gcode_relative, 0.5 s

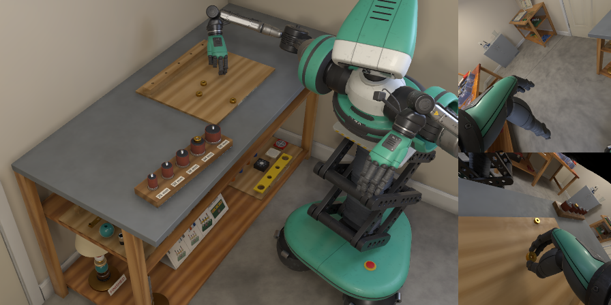R 137 -654 57, 0 -1 -100, 54 84 -1, 17, tips 16 30 124, 23 63 125, 6 62 125, -10 40 59, -21 40 54. L 440 250 308, 0 0 -100, -100 0 0, 96, tips 15 12 123, 21 -106 124, 4 -106 125, -13 -107 122, -28 -104 102. Base. Camera 1440 750 1337, -52 -54 -67, -73 69 1

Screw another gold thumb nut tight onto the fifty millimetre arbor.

T1 G91 G1 X34.9 Y33.1 Z9.3 A0.2 B0.1 C7.3 S2.5
T1 M100 (ring) -0.9 1.3 -2.5
T1 M100 (little) -0.4 1.2 -2.2
